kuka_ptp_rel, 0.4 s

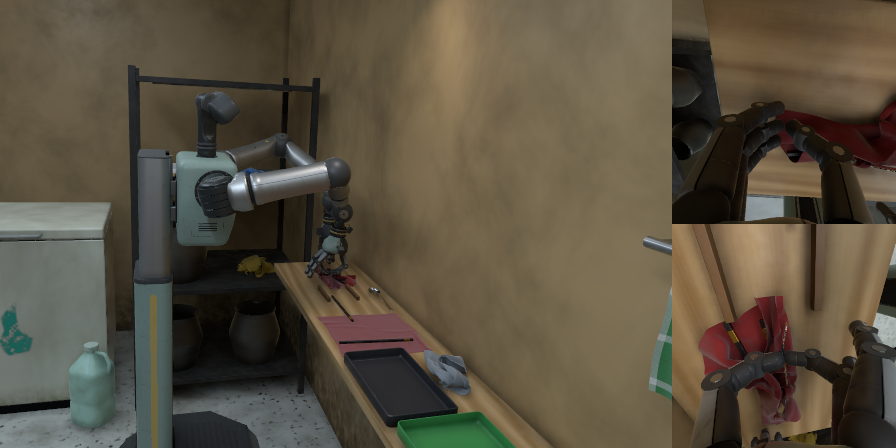R joints 105 10 -115 92 -68 22 -8, 491 -20 40, -14 0 -99, -99 1 14, 0, tips 0 -8 128, 23 79 145, 0 7 130, -23 79 145. L joints 111 29 -124 100 -64 13 -110, 542 176 38, 1 1 -100, 2 -100 -1, 0, tips 0 10 145, 23 -9 147, 0 -7 146, -23 -9 146. Torso joints 708. Base. Camera -91 -1903 691, 29 93 -23, 96 -29 6

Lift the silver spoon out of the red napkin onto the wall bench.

R: PTP_REL {A1 0.00, A2 -0.12, A3 0.00, A4 -0.17, A5 -0.02, A6 0.07, A7 -0.05}
L: PTP_REL {A1 1.49, A2 1.34, A3 1.33, A4 4.08, A5 -1.08, A6 -0.18, A7 2.50}
L: GRIP(2.5)
L: SET_thumb({thumb_x 0.0, thumb_y 1.1, thumb_z 0.3})
L: SET_middle({middle_x 0.0, middle_y -0.9, middle_z 0.0})
